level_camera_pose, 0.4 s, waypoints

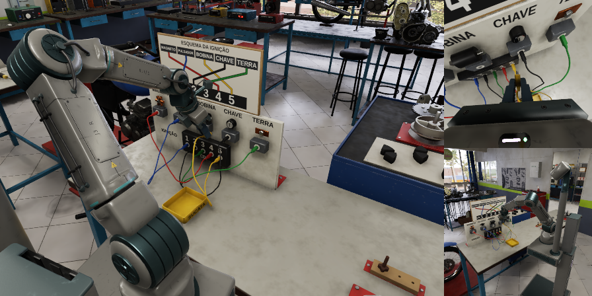R -61 499 877, 35 90 27, 61 -1 -79, 11. Base. Camera 714, -1 54 84, 100 1 0
R485625469535590527561499421011 B500500500

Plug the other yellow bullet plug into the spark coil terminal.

R473632484528590534578500438000
